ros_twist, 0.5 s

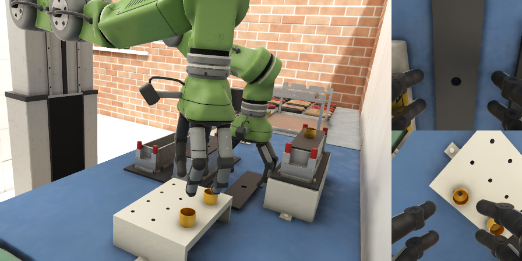R 609 -287 140, 0 0 -100, -71 70 0, 41, tips 18 -29 146, 18 29 146, -18 29 147, -18 -29 146. L 594 -11 43, 0 1 -100, -100 -1 0, 71, tips 19 44 147, 18 -43 147, -18 -43 147, -18 44 146. Base. Camera 793 -649 325, -46 85 -27, 87 49 8

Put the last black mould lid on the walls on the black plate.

right_twist: {linear: {x: -0.002, y: 0.000, z: 0.001}, angular: {x: 0.00, y: 0.00, z: 0.00}}
right_gripper: {position: 0.041}
right_thumb: {thumb_x: 0.000, thumb_y: 0.000, thumb_z: 0.000}
right_index: {index_x: 0.000, index_y: 0.000, index_z: 0.000}
right_middle: {middle_x: 0.000, middle_y: 0.000, middle_z: 0.000}
right_ring: {ring_x: 0.000, ring_y: 0.000, ring_z: 0.000}
left_twist: {linear: {x: -0.001, y: 0.001, z: -0.055}, angular: {x: -0.01, y: -0.01, z: 0.00}}
left_gripper: {position: 0.074}
left_thumb: {thumb_x: 0.000, thumb_y: 0.000, thumb_z: 0.000}
left_index: {index_x: 0.000, index_y: -0.003, index_z: 0.001}
left_middle: {middle_x: 0.000, middle_y: -0.003, middle_z: 0.000}
left_ring: {ring_x: 0.000, ring_y: 0.000, ring_z: 0.000}
cmd_vel: {linear: {x: -0.001, y: 0.000}, angular: {z: 0.001}}
